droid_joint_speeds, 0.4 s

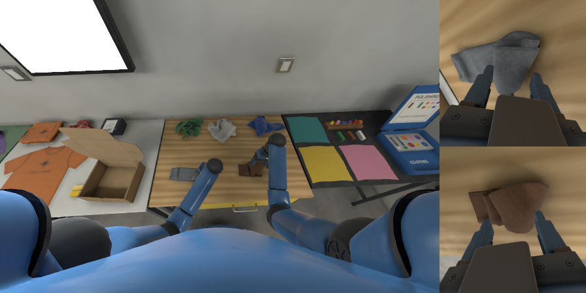R joints 6 11 96 10 -109 -7, 494 -224 881, -1 17 -98, 6 -98 -17, 68. L joints -32 2 98 -26 -100 -3, 440 105 849, 21 37 -90, -45 -78 -43, 61. Torso joints 728. Base. Head 0 56. Camera 101 0 1642, 56 0 -83, 0 -100 0

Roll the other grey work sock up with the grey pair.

[0.00, 0.00, 0.00, 0.00, 0.00, 0.00, 0.27, 0.04, -0.01, -0.12, -0.02, 0.15, 0.02, 0.35, 0.000, 0.000, 0.000, 0.000, 0.00, 0.00]
